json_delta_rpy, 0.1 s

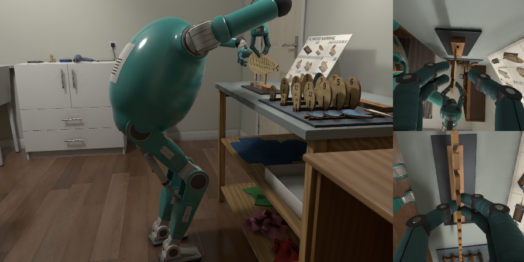R 483 -11 977, 8 -1 -100, 97 -23 8, 0, tips 0 -8 144, 12 8 146, -12 8 146. L 546 203 926, -21 -86 -47, 97 -24 0, 28, tips 0 23 145, 12 -22 147, -12 -22 147. Base. Camera -442 -1494 1017, 35 90 -24, 93 -37 -1

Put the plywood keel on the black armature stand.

{"right": {"position": {"x": 1.3, "y": -0.3, "z": -1.7}, "rotation": {"roll": -0.3, "pitch": 0.1, "yaw": 0.0}}}
